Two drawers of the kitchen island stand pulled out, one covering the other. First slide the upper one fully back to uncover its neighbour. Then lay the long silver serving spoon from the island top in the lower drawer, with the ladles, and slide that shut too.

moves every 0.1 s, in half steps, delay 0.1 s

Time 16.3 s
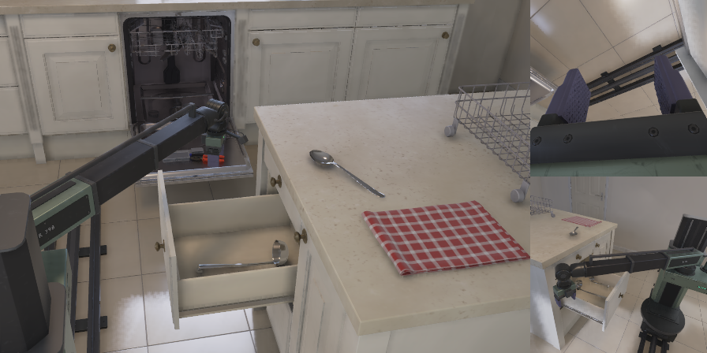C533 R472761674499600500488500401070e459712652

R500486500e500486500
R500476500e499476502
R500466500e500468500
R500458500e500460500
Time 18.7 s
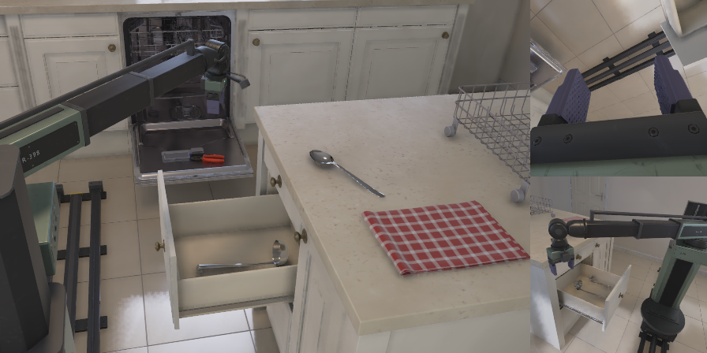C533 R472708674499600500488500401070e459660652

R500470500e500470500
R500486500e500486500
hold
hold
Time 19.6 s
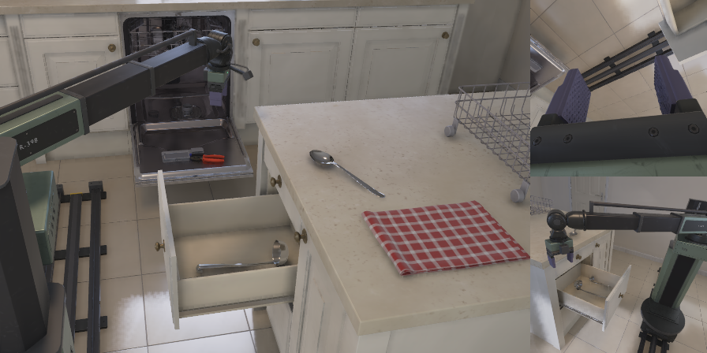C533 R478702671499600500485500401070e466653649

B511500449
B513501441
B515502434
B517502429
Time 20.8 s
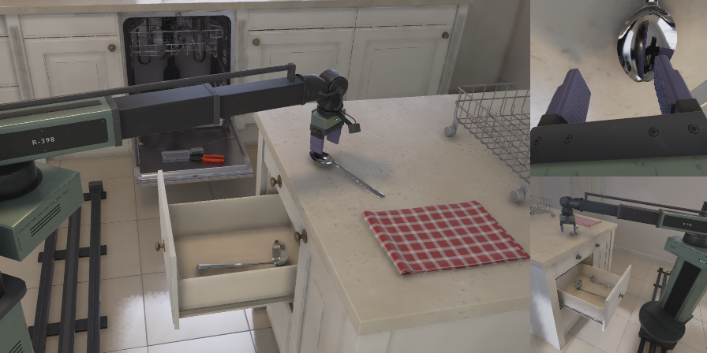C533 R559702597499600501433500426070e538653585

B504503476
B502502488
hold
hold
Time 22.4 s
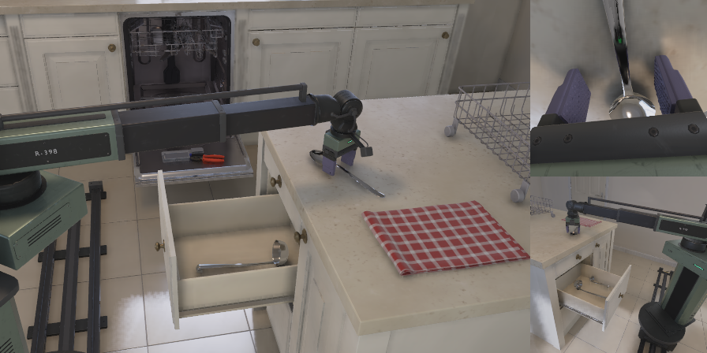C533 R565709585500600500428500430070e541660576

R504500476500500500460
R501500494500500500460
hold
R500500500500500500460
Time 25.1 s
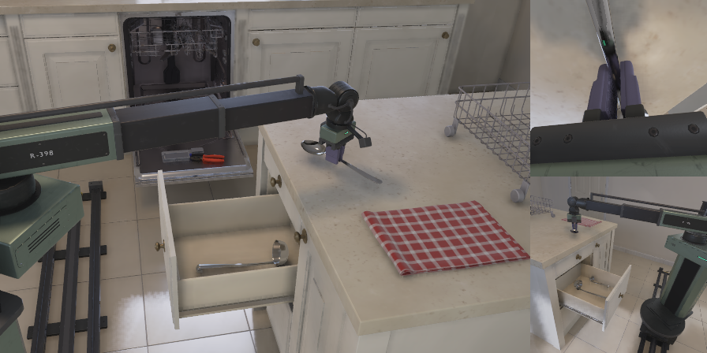C533 R560702586500600500436500423008e538654575

B449470549
B444470552
B441471555
B439473557
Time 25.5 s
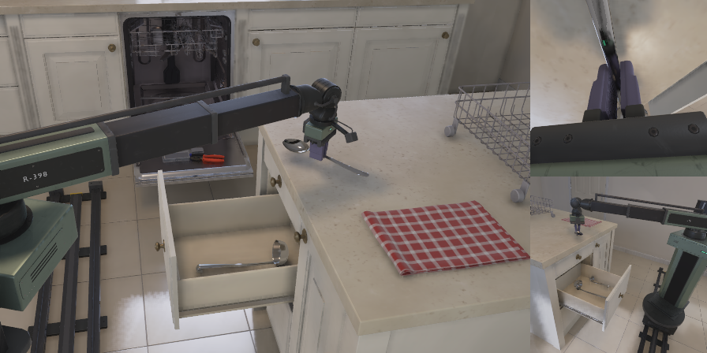C533 R546702589500600500451500413008e525654574

B437475557
B436479556
B437482554
B439485552
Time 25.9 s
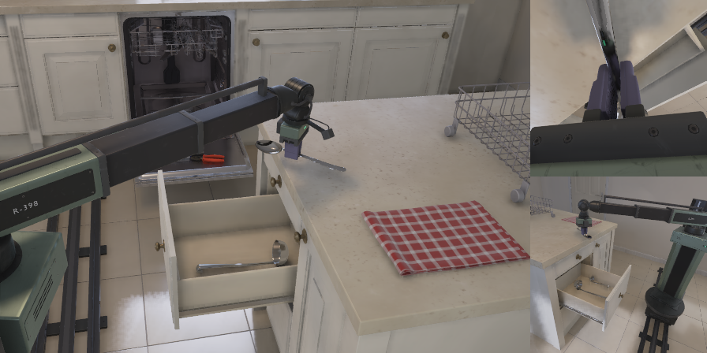C533 R527702588500600500467500406008e509654570

B443489549
B448492545
B453494541
B460496535
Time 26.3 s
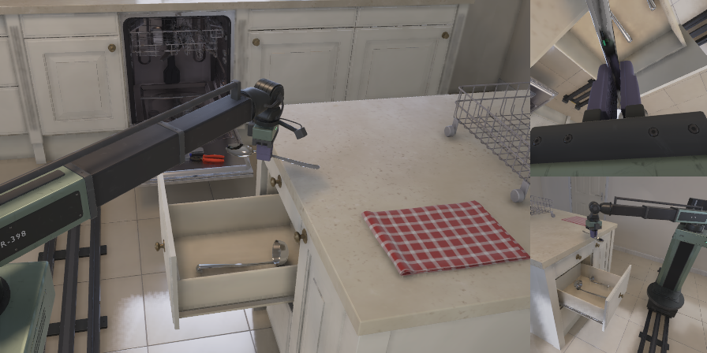C533 R508702583500600500481500402008e493654563

B467499529
B475500522
B482500516
B490500509
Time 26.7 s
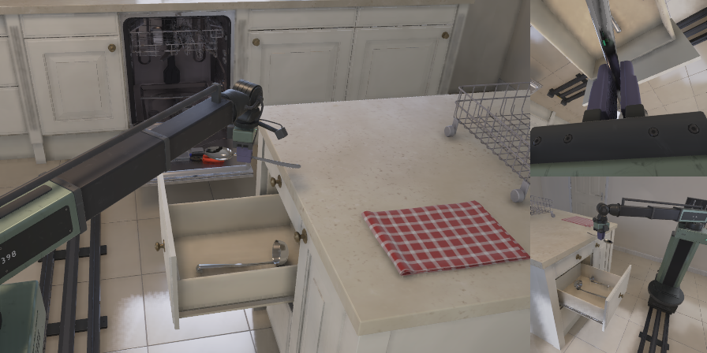C533 R497702580499600500488500401008e484654559

hold
hold
hold
hold
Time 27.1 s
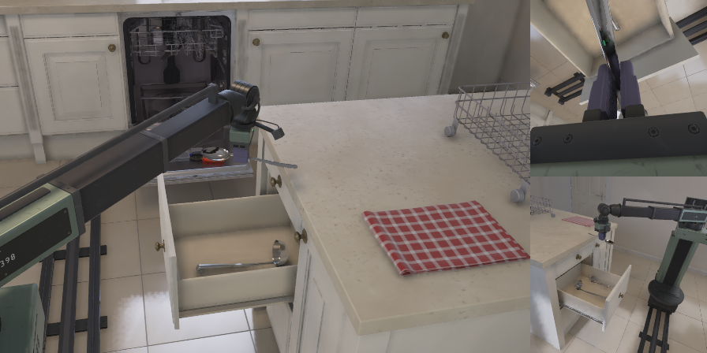C533 R496702580499600500488500401008e483654559

hold
R484500497500488500500
R468500494500476500500
R458498492500468500500
R454500490500464500500
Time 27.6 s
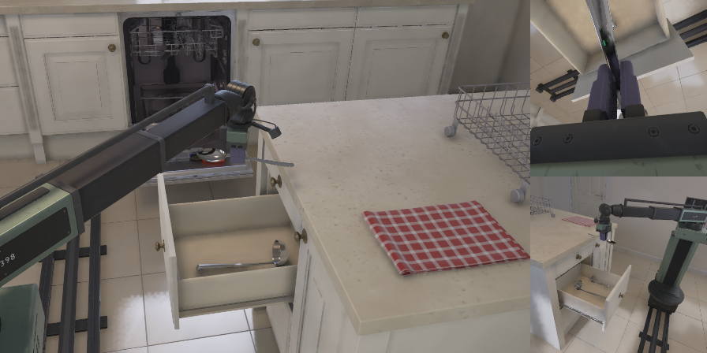C533 R493702580500600500498500400008e480654558

R458500492500468500500
R468500494499474502500
R484500497499486502500
hold
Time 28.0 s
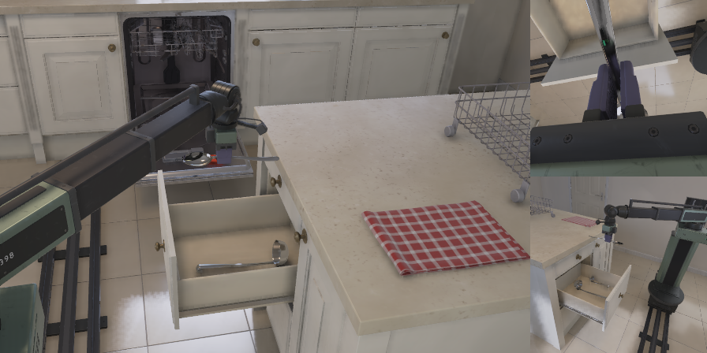C533 R483702578499600500523500403008e471654556

R500500500500500500500
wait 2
R500504500
R500510500e500510500
R500518500e500518500
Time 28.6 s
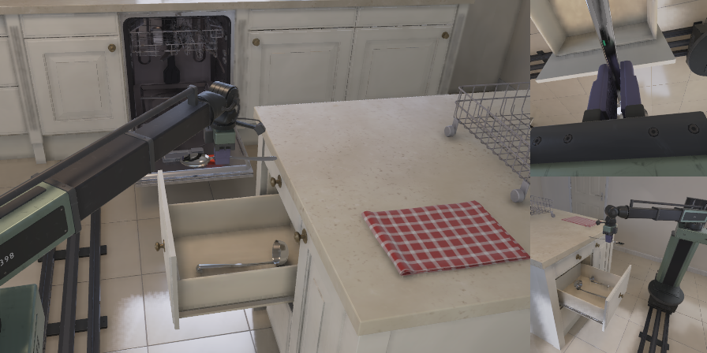C533 R483703578499600500524500403008e471655556

R500524500e500526500
R500532500e500532500
R500540500e500538500
R500546500e500542500
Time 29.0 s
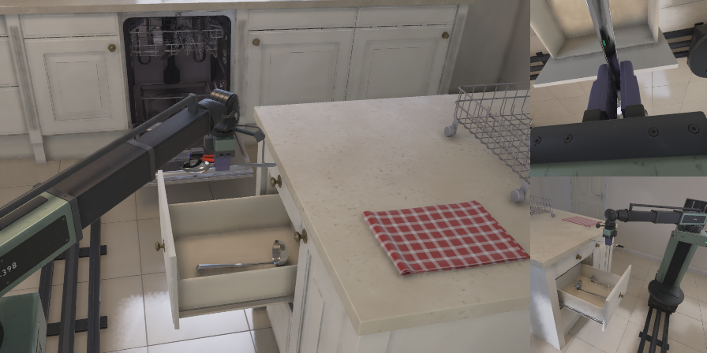C533 R483710578499600500524500403008e471662556

R500550500e500544500
R500556500e500542500
R500556500e500542500
R500556500e500542500
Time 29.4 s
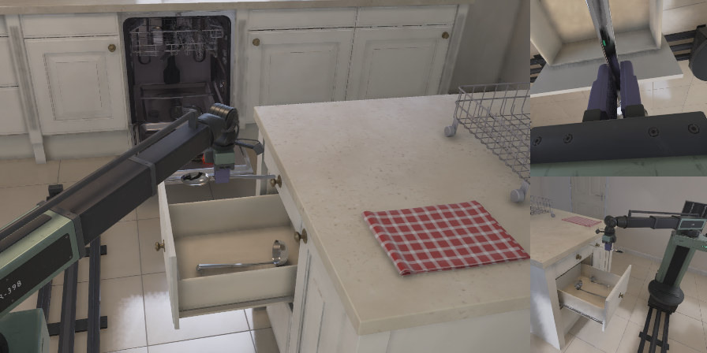C533 R483720578499600500524500403008e471672556

R500556500e500542500
R500554500e500542500
R500556500e500542500
R500556500e500542500
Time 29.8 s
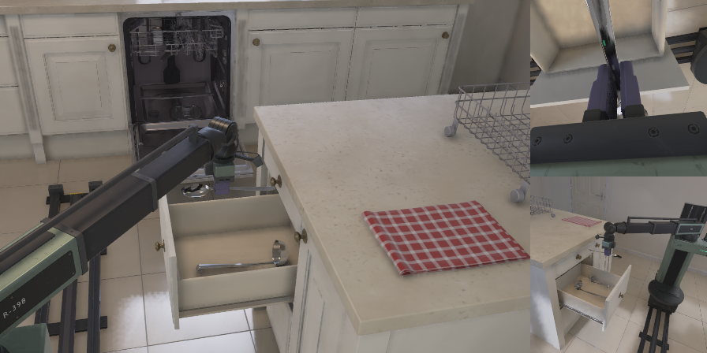C533 R483730578499600500524500403008e471682556

R500556500e500542500
R500556500e500542500
R500558500e500542500
R500554500e500542500
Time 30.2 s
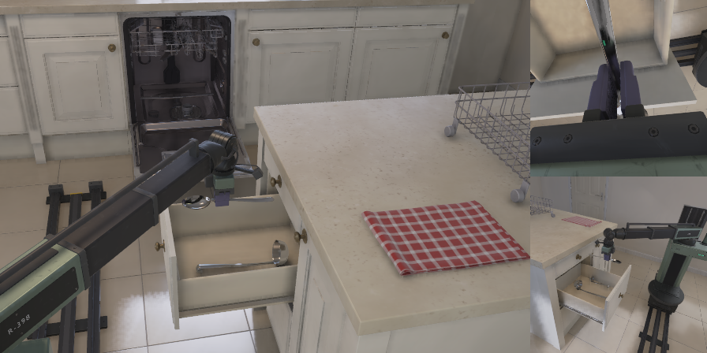C533 R483739578499600500524500403008e471689556

R500554500e500542500
R500554500e500542500
R500556500e500542500
R500556500e500542500
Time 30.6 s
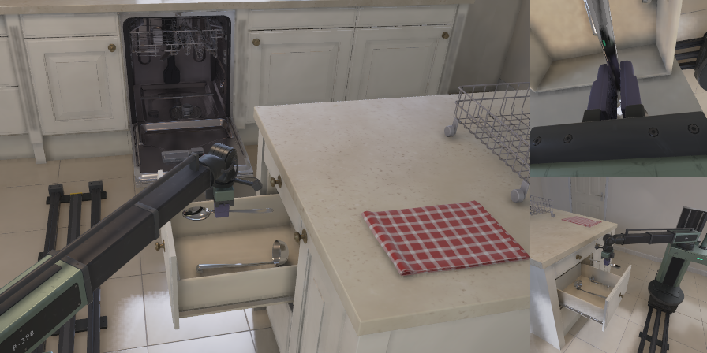C533 R483750578499600500524500403008e471702556

R500556500e500542500
R500556500e500542500
R500554500e500542500
R500556500e500542500
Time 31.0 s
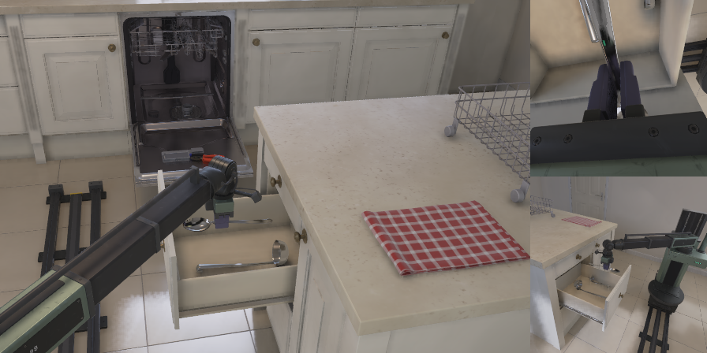C533 R483760578499600500524500403008e471712556

R500554500e500542500
R500554500e500542500
R500556500e500542500
R500554500e500542500
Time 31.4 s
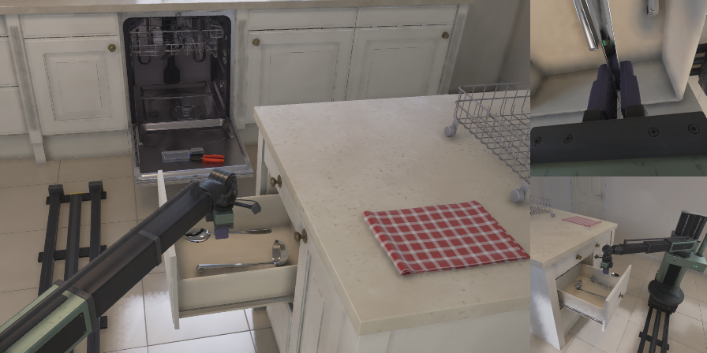C533 R483770578499600500524500403008e471722556

R500554500e500542500
R500554500e500542500
R500554500e500542500
R500550500e500542500
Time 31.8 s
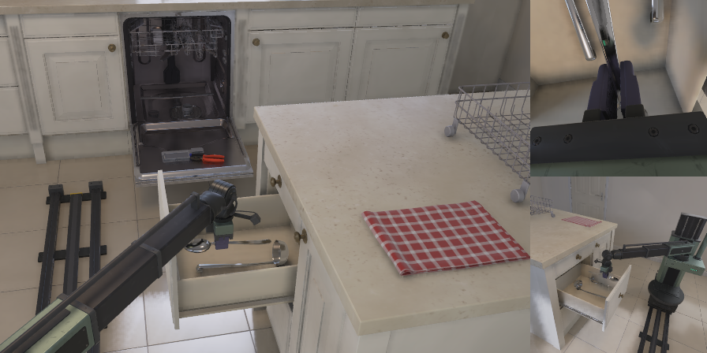C533 R483780578499600500524500403008e471732556

R500544500e500542500
R500534500e500536500
R500522500e500524500
R500512500e500514500
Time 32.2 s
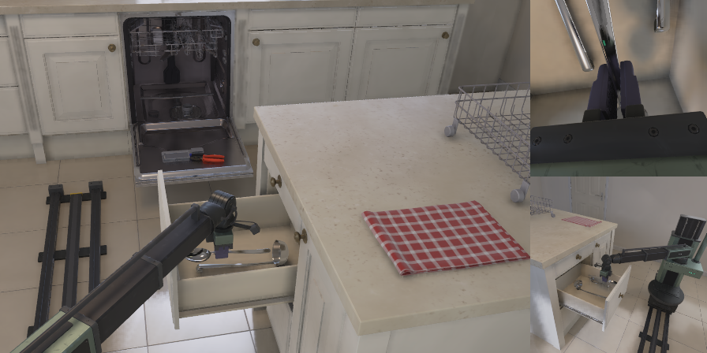C533 R483788578499600500524500403008e471739556

R500506500e500506500
hold
hold
R518500504
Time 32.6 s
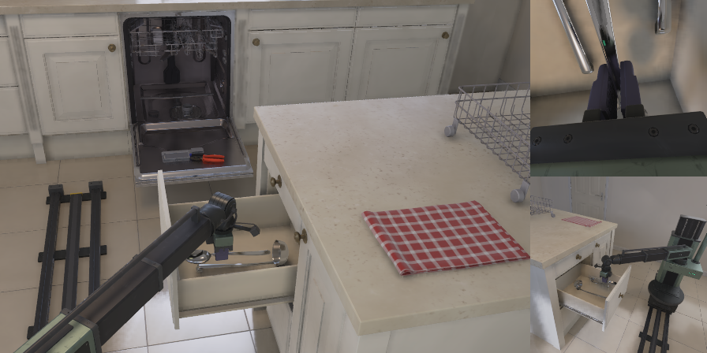C533 R483789578499600500524500403008e471740556

R538500508
R552500512
R553500513
R548500510
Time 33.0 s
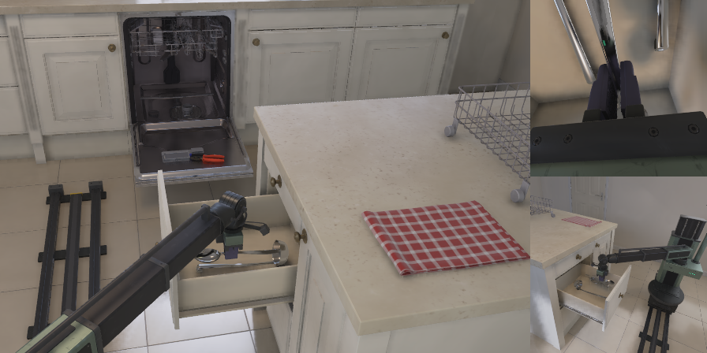C533 R493789580499600500524500403008e481740559

R538500508
R522500505
hold
hold
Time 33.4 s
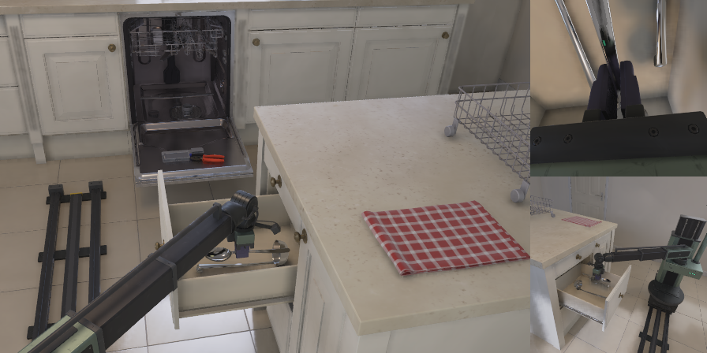C533 R499789581499600500524500403008e486740560

hold
R500504500
R500514500e498514499
R500528500e498530499
R500542500e498538499
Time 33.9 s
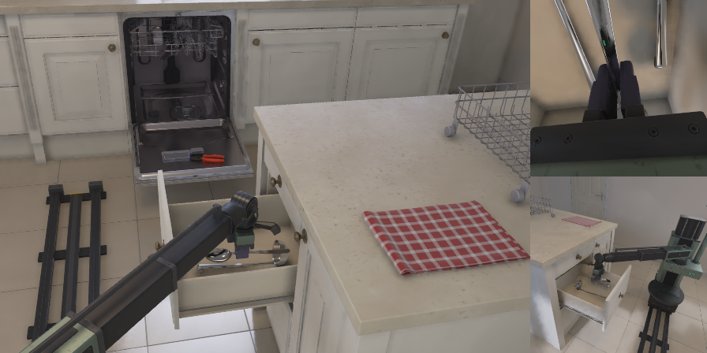C533 R499790581499600500524500403008e486741560

R500554500e498544499
R500556500e498544499
R500556500e498542499
R500556500e498542499
